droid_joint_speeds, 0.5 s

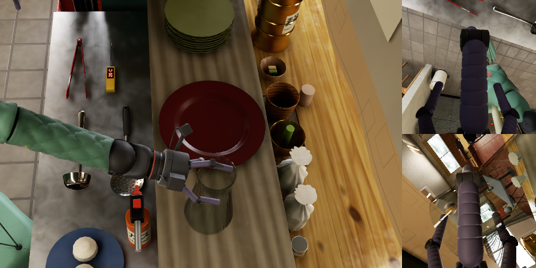R joints 54 9 24 74 2 -20 76, 471 -847 232, 58 -78 -24, -14 19 -97, 92. L joints -35 40 2 63 -16 87 38, 541 -86 259, 0 0 -100, 0 -100 0, 102. Torso joints 266. Camera -11 -1088 1235, 45 30 -84, 64 -77 7

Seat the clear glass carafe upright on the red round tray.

[-0.01, -0.02, -0.02, -0.01, 0.05, 0.05, -0.04, 0.30, 0.00, 0.00, 0.00, 0.00, 0.00, 0.00, 0.00, 0.00, 0.000]
